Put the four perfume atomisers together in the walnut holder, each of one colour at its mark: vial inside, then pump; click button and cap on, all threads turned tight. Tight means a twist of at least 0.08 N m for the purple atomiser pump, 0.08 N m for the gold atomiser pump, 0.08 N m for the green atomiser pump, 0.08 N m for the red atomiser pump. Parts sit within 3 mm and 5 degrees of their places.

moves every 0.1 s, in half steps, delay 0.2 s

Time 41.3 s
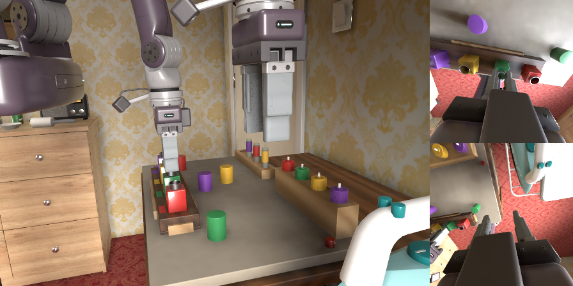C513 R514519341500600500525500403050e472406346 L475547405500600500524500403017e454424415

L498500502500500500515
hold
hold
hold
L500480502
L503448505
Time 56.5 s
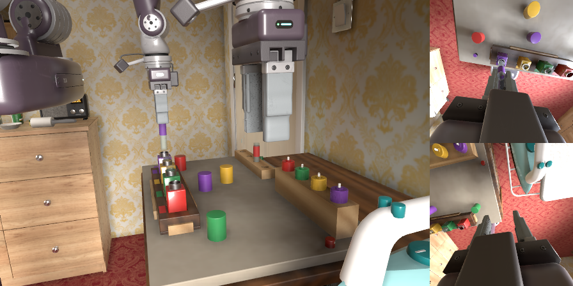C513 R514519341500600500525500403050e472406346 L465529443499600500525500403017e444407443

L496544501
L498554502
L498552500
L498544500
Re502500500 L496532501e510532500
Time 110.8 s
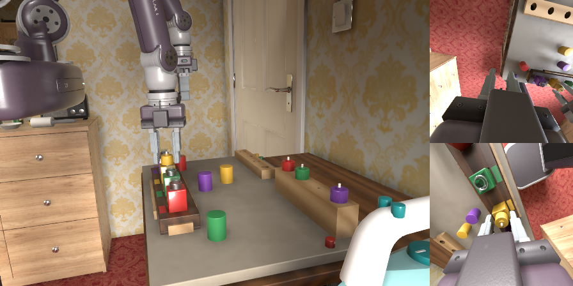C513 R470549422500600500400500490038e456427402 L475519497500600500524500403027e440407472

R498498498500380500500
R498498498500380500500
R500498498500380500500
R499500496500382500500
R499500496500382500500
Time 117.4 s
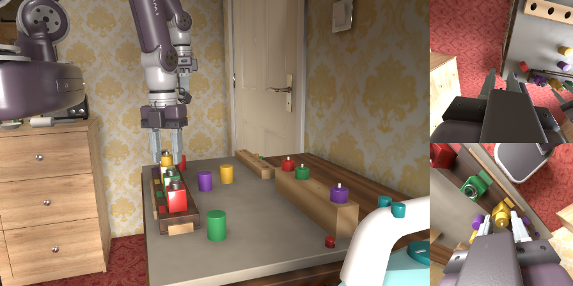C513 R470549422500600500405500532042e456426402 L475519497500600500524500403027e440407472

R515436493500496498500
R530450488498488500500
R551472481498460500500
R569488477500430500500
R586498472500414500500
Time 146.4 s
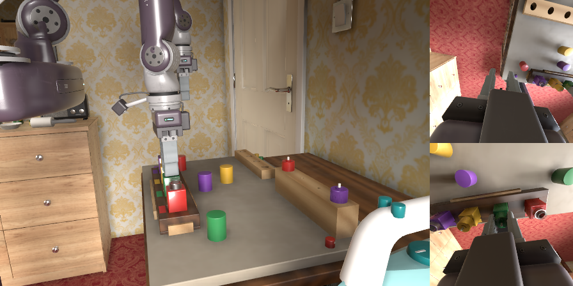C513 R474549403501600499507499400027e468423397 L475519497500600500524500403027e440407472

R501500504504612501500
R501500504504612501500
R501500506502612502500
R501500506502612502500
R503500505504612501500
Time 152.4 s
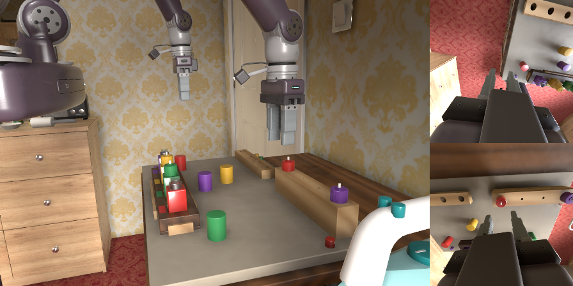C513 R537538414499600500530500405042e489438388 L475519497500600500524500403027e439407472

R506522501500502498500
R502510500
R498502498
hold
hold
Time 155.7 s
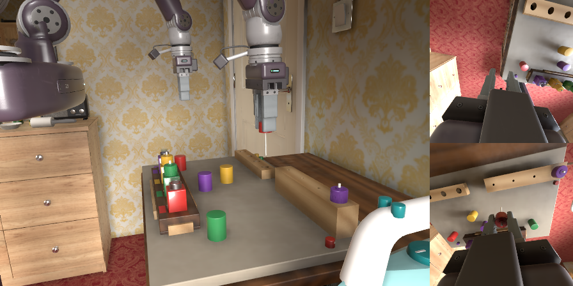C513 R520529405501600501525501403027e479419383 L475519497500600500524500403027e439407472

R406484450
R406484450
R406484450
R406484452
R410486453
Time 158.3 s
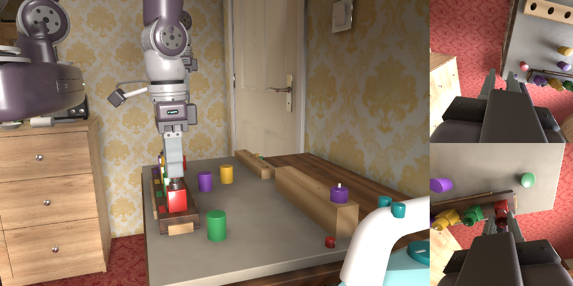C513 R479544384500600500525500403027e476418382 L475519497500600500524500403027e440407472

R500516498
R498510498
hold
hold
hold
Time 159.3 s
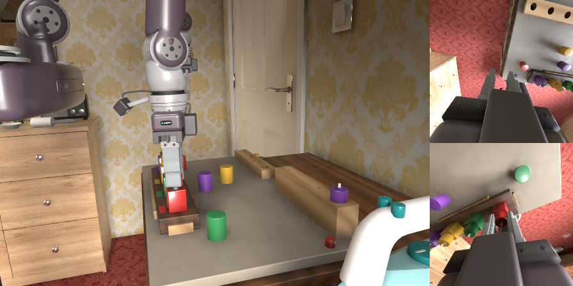C513 R479548384500600500479500402027e477421383 L475519497500600500524500403027e440407472

R498502498500620500500e509504504 Le500502500
R498502498500620500500
R500502498500620500500
R500502498502620500500
R498502498500620498500
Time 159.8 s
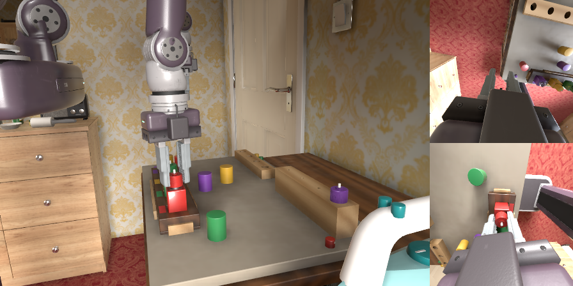C513 R479548384500600500403500475027e478421384 L475519497500600500524500403027e439407472

R498502498500620500500
R498502498500612500500
R498502498500570500500
R498502498500526500511
hold
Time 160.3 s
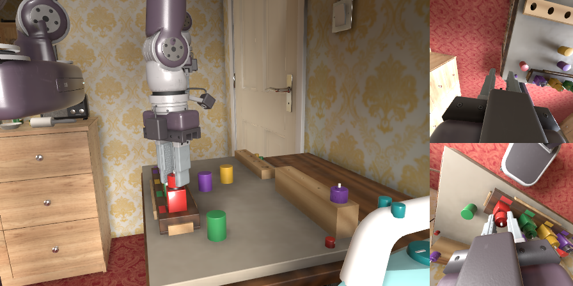C513 R479548384500600500425500566027e478421383 L475519497500600500524500403027e439407472

hold
hold
R500498498500492500500
R500498498500450500500
R500498498500406500500
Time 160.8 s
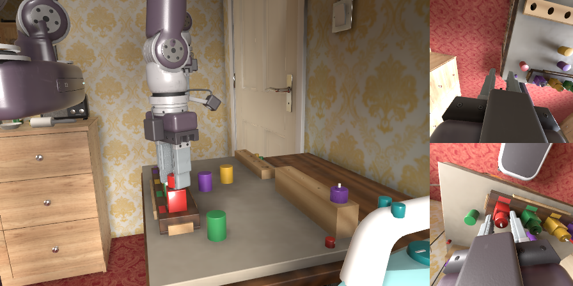C513 R479548384500600500432500573038e478421383 L475519497500600500524500403027e439407472

R498498498500384500500
R498498498500380500500
R500498498502380500500
R500498498502380500500
R500500498500380500500
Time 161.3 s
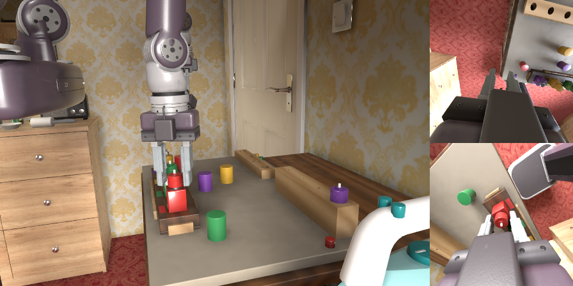C513 R479548384500600499400500491038e478421383 L475519497500600500524500403027e439407472

R498500498500380500500
R498498498500380500500
R498498498500380498500
R498498498500380500500
R498498498500380500500
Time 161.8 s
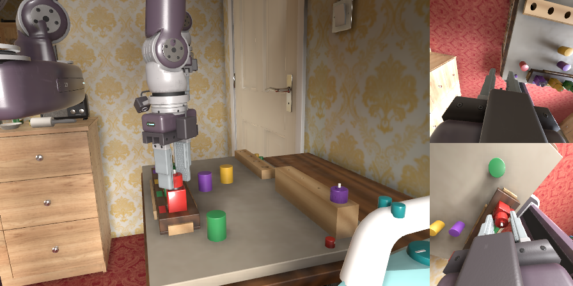C513 R479548384500600500454500411038e477421383 L475519497500600500524500403027e439407472

R500498498500380500500
R500500498500380500500
R500498498500382500500
R498498498500382498500
R498498498500380498500
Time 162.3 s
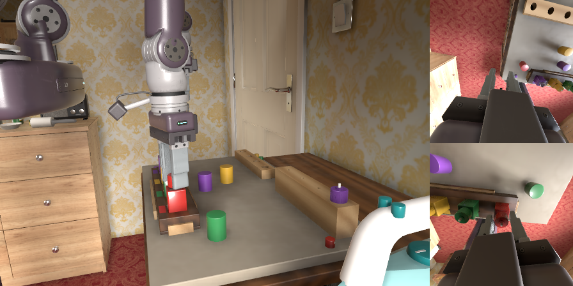C513 R479548384500600501561501421038e475421381 L475519497500600500524500403027e439407472

R498498498500380500500
R500498498498382500500e505500503
R500498500500382498500e498500502
R498498500500382498500e498500500
R498498498500382500500e498500500
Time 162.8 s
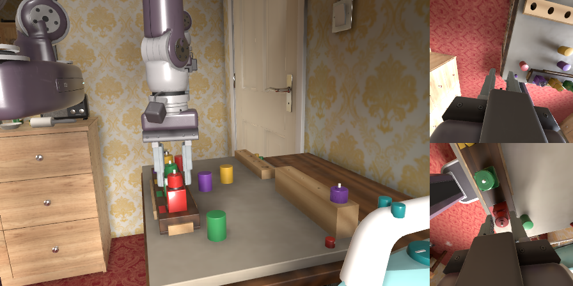C513 R479548384499600501598501520038e473422380 L475519497500600500524500403027e439407472

R498498498500380500500e500500500
R500498498500380500500e500500498
R500498498500382500500e498500498
R500498498500390500500e498500498
R498500498500432500500e500500500
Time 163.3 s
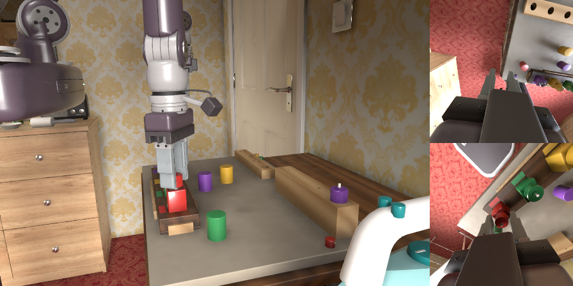C513 R478548384499600500513500599038e472422380 L475519497500600500524500403027e439407472

R498500498502476500462e546498525
Re546496525
Re546496523
Re546496523
Re546496523
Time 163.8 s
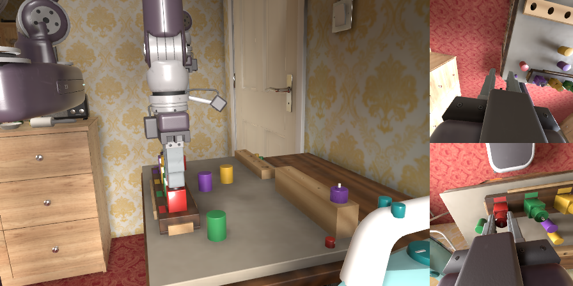C513 R478548384499600500472500596027e472422380 L475519497500600500524500403027e439407472

Re546496523
Re546496523
Re546496523
Re546496523
Re546496523
Re546496523
R502498498e546496523
R504498497e543496518 Le503498504
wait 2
R501502494
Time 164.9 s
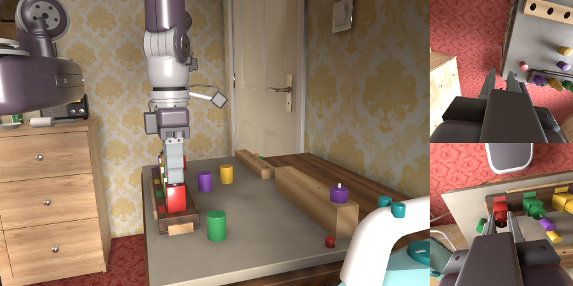C513 R479547384498600500472499596027e476421382 L475519497500600500524500403027e440407472

hold
hold
R500498498500550500500
R500498498498600500500
R500498498498618500500
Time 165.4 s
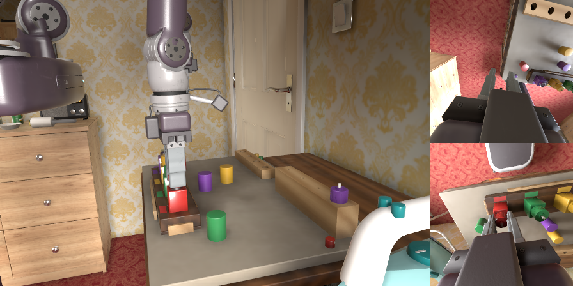C513 R479548384500600500476499597027e478421382 L475519497500600500524500403027e439407472

R500498498500618500500
R498498498500618498500
R498500498500620500500
R500500500500620500500
R500498498500620500500
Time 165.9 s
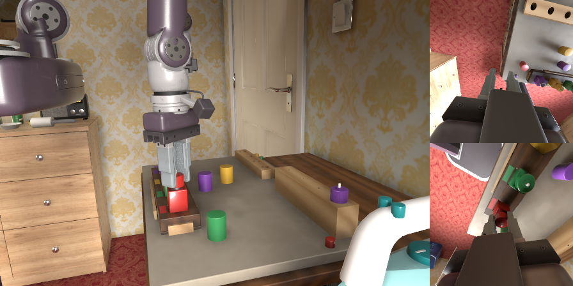C513 R479548384500600500576500566027e477421382 L475519497500600500524500403027e439407472

R500498498500620500500e507500503 Le500502500
R500498498500620500500
R500500500500620500500
R500500500502620500500
R500498500502620498500
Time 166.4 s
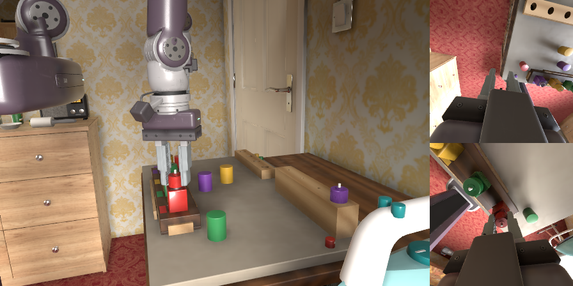C513 R479548384499600500592500460027e478421383 L475519497500600500524500403027e439407472

R500498498500618498500
R500498498500620500500
R500498500502620498500
R500498498502620498500e505500503 Le500502500
R500498498502620498500
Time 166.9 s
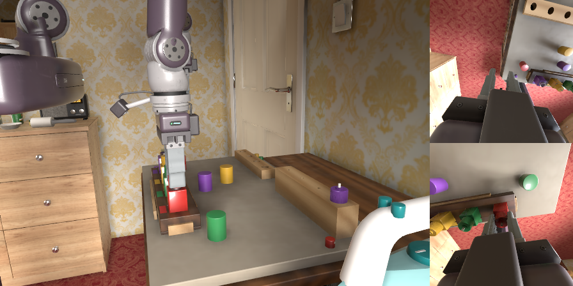C513 R479548384499600500515500401027e478421383 L475519497500600500524500403027e439407472

R500500498500620500500
R500500500500620500500
R500498500500620498500
R500498498502620498500
R500498498502620498500
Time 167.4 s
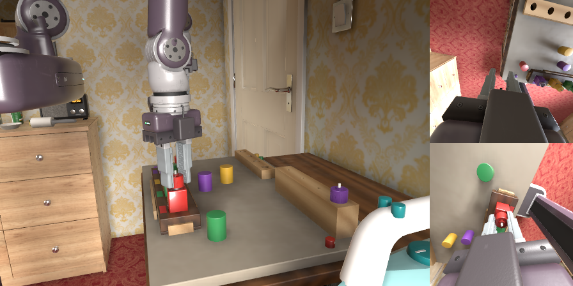C513 R479548384499600499418499443027e478421383 L475519497500600500524500403027e439407472

R500498498500620498500
R500498500500620498500
R500498500502612498500
R500498498502570498500
R500498498502526498511
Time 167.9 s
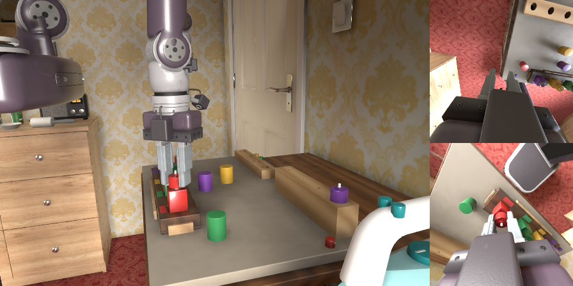C513 R479548384499600499419500559027e474422381 L475519497500600500524500403027e439407472

hold
hold
hold
R497500496500490500500
R498500498500450500500
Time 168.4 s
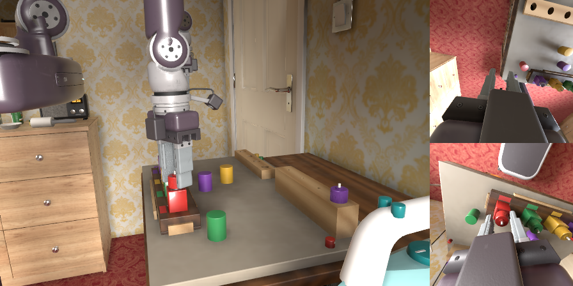C513 R480548384500600500433500574038e473422380 L475519497500600500524500403027e439407472

R498498498500406500500
R498498498500384500500
R500498498500380500500
R500500498500380500500
R498500498500380500500
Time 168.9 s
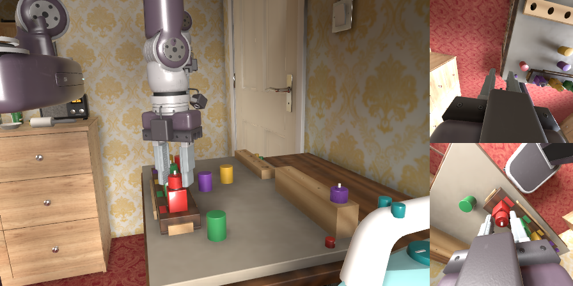C513 R480548384500600500403500525038e473422380 L475519497500600500524500403027e439407472

R498500498500382500500
R498498498500382500500e498502498
R498498498500382500500e498502498
R498498498500382500500e500502498
R498498498500382500500e502502500
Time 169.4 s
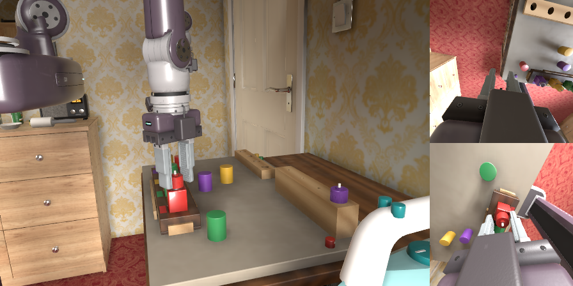C513 R479548384500600500445500416038e472422380 L475519497500600500524500403027e439407472

R498500498500380500500e502502500
R500500498500380500500e502502500
R500498498500382500500
R498498498500382500500e502500500
R498500498500382500500e500502500
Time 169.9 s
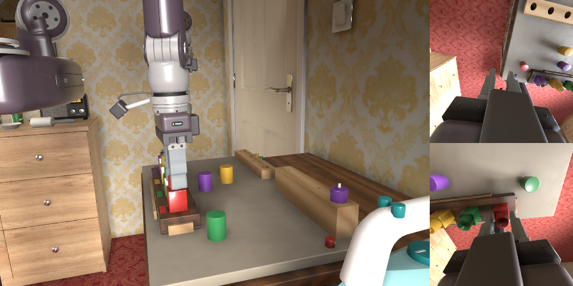C513 R479548384499600501542501409038e472422380 L475519497500600500524500403027e439407472

R498500498500382500500e500502500
R498498498500382500500e500502502
R500498498500382498500e500500502
R500498498500382498500e500502502
R498500498500380500500e500502502
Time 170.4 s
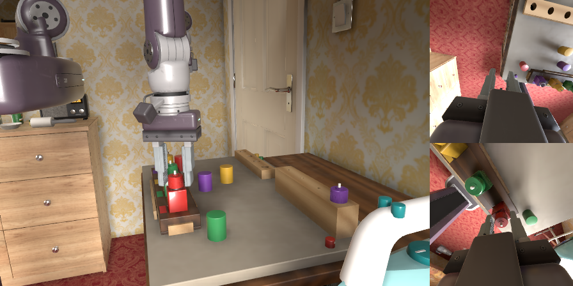C513 R479548384498600501600502498038e473422380 L475519497500600500524500403027e439407472

R498500498500380500500e500502502
R500498498500382500500
R500498498500382500500e500500500
R498498498500382500500e498502498
R498498498500390498500e498502498
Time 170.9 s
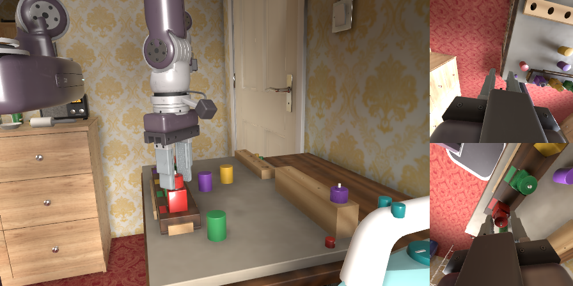C513 R479548384497600500535501594038e473422380 L475519497500600500524500403027e439407472

R500498498500430498500e498502500
R498500498500476500462e537498521
Re537498519
Re537498519
Re537496521
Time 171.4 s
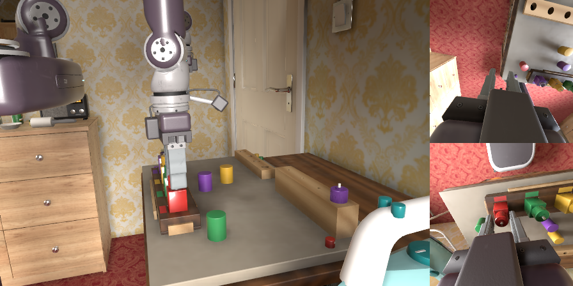C513 R479548384498600499471500596027e473422380 L475519497500600500524500403027e439407472

Re537498521
Re539498520
Re539496520
Re539496520
Re539496520
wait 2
R498498498500548500500
R500498498502600502500
R497500496502618502500
R498500498502618500500
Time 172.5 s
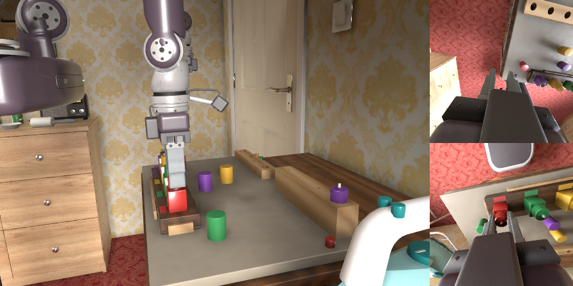C513 R478548384498600499496501600027e473422380 L475519497500600500524500403027e439407471

R498500498502618500500
R498500498502620500500
R500498500502620500500
R500500500504618499500
R500500498504618499500
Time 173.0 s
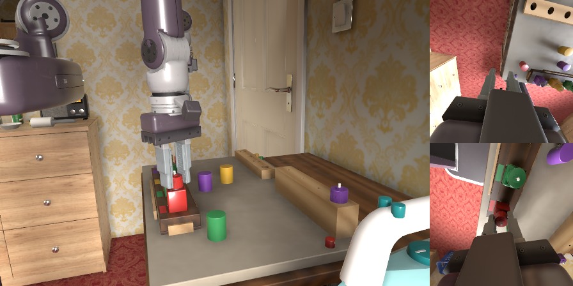C513 R478548384499600501589500546027e471422379 L475519497500600500524500403027e439407472

R500498498502618500500
R502498498502620500500
R502498500502618500500
R500498498502618498500
R500498498500618498500
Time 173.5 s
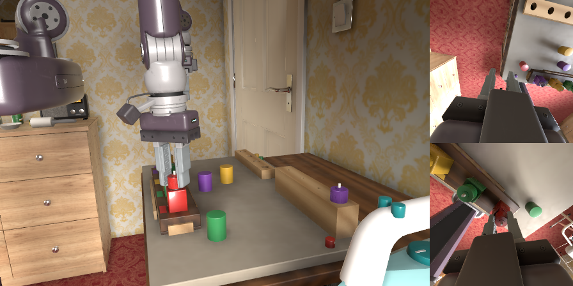C513 R478549384500600502586501450027e470422378 L475519497500600500524500403027e439408472

R500498498500620498500
R499498496502620498500
R499498496502618500500
R499498496500618500500
R499498496498618500500e491502498
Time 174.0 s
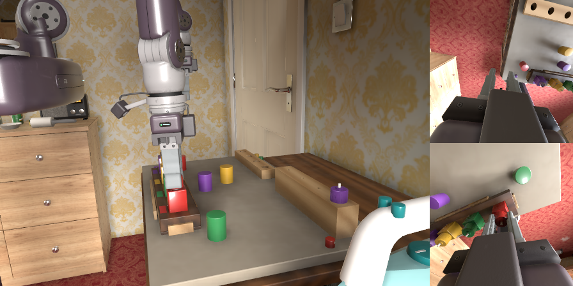C513 R479549384502600500481501402027e468422378 L475519497500600500524500403027e439407472

R497498496500618500500
R497498496500620500500
R497498496500620500500
R497498496500618500500
R495498497500618500500
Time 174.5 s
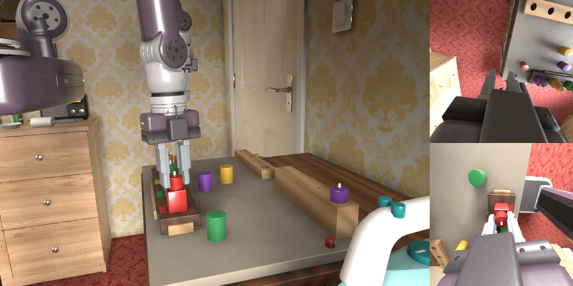C513 R479549384500600498403500475027e465424377 L475519497500600500524500403027e439407472

R495498497500618500500
R495498497498612500500
R497498496498570500500
R497498496500524500511
hold
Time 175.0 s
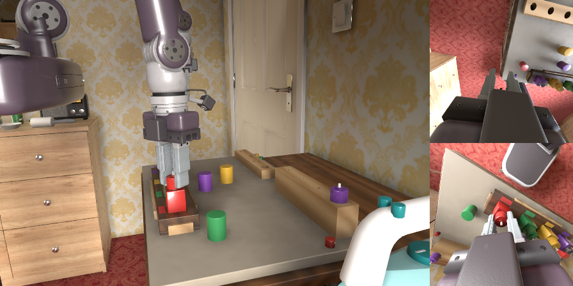C513 R479549384499600498430500571027e463424375 L475519497500600500524500403027e439407472

hold
hold
R500498500500492500500
R500498500500450500500
R500500498500406500500
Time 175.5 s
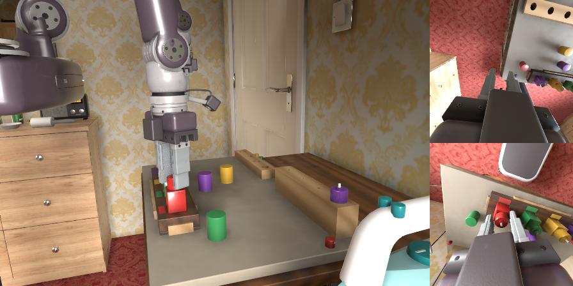C513 R478549383499600499432500574038e463424375 L475519497500600500524500403027e439407472

R500500498500384500500
R500500498500382500500
R498498498498382500500
R500498498500380500500
R500500498500380500500
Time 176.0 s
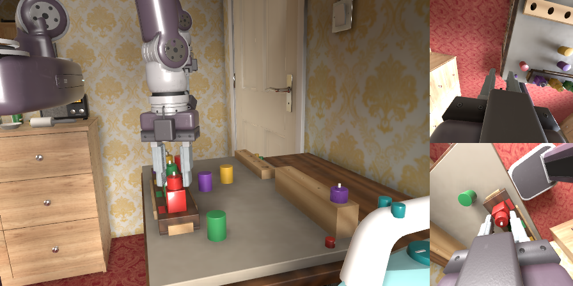C513 R479549383500600498400500503038e464424376 L475519497500600500524500403027e439407472

R500500498500382500500
R500500498498382500500
R500500498500382500500
R498498498500382500500
R500498498500382498500
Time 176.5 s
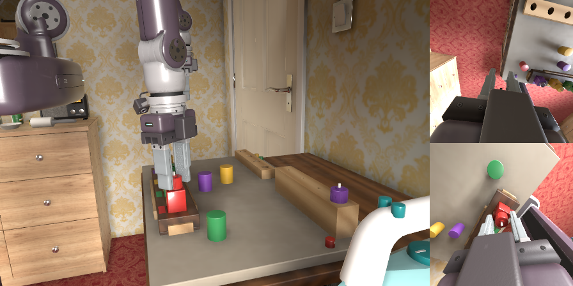C513 R479549384502600499464500407038e468423378 L475519497500600500524500403027e439407472

R500498498498382498500
R500500500498382500500
R500500500498382500500
R500500500500382500500
R500498498500382500500
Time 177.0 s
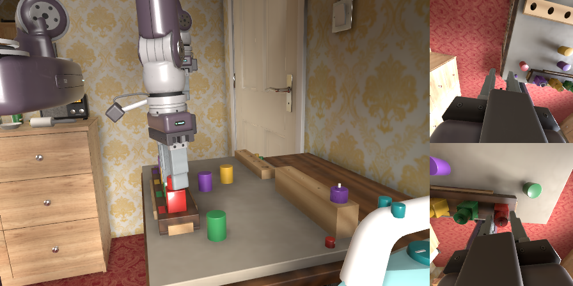C513 R479549384501600501568500427038e470422378 L475519497500600500524500403027e439407472

R500498498498382498500
R498498498498382498500
R498498500498382498500
R500500498498382500500
R500500498498390500500
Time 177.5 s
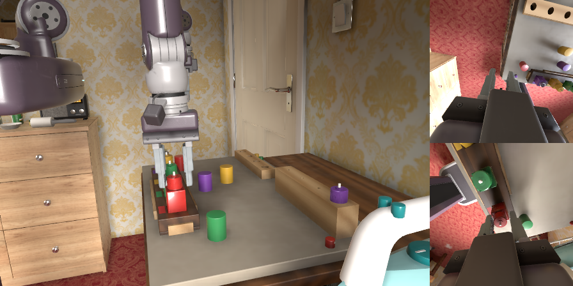C513 R479549384499600502596500529038e471422378 L475519497500600500524500403027e439407472

R500500498500432500500
R498498498500476500462
hold
hold
hold
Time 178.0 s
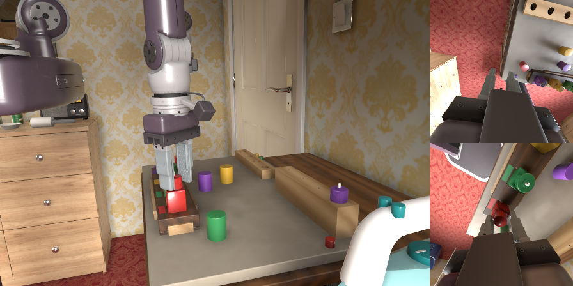C513 R479549384498600501559500581036e472422379 L475519497500600500524500403027e439407472

hold
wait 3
R494500501
hold
hold
R496500499502508500500
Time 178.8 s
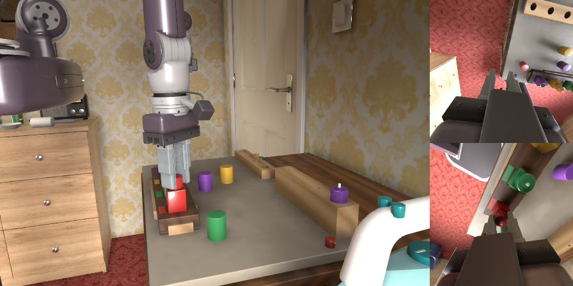C513 R478549384498600501559500581027e472422379 L475519497500600500524500403027e439407472

R496500499502548500500
R496500501502592502500
R496500501502612502500
R496500501504616499500
R496500501504618499500
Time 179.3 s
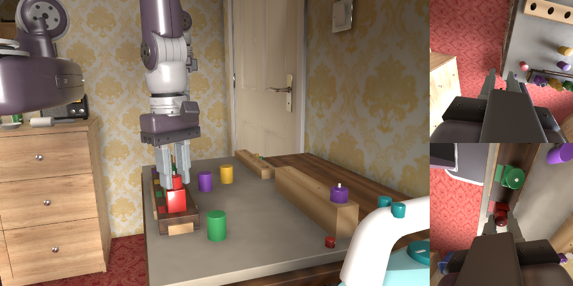C513 R478549384499600501589500546027e471422379 L475519497500600500524500403027e439407472

R498500500502618502500
R498500500502616502500
R498500500504616499500
R498500500504616499500
R498500500502616500500
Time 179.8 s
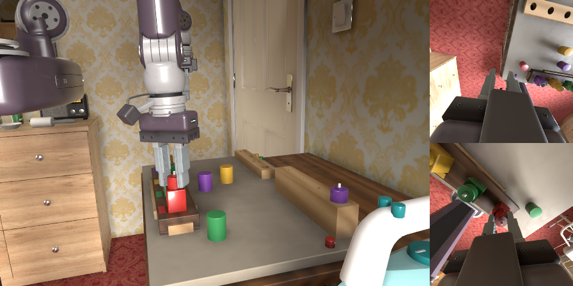C513 R478549384501600501588499452027e469422378 L475519497500600500524500403027e439407472

R498500500502614500500
R498500498502614500500
R498498498502616500500
R498498498502614500500e493502497
R498498498502614500500
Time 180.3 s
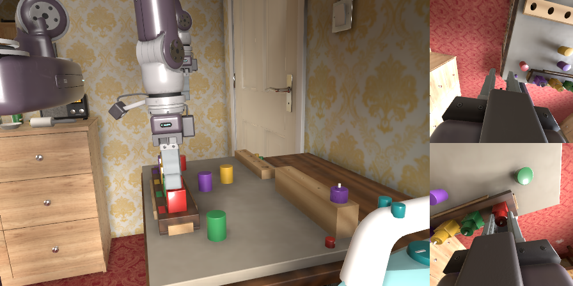C513 R478549384502600499487499401027e466423378 L475519497500600500524500403027e439407472

R498498498502614500500
R496498499500616500500
R496498499500614500500
R498498498500614500500
R497498496500616500500
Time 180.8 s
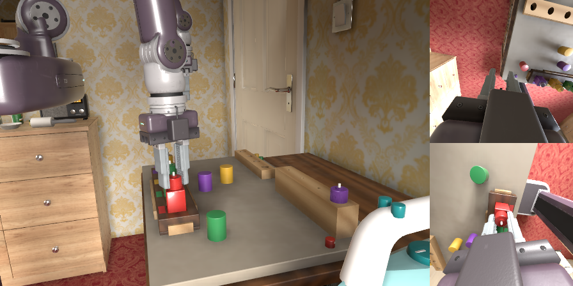C513 R478549384500600498411499455027e463424376 L475519497500600500524500403027e439407472

R495500497500616500500
R493500497500608500500
R493498497500568500500
hold
hold
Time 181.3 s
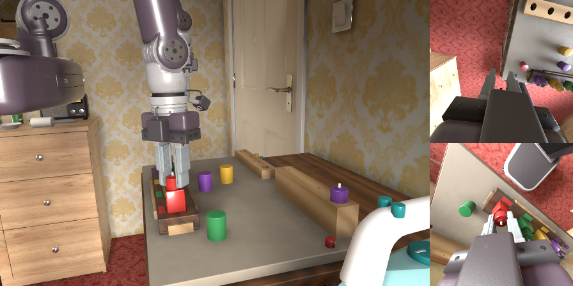C513 R479549384499600499417500555028e462425375 L475519497500600500524500403027e439407472

hold
R494498499500512502500
R493498497500520502500
R493500497500516502500
hold
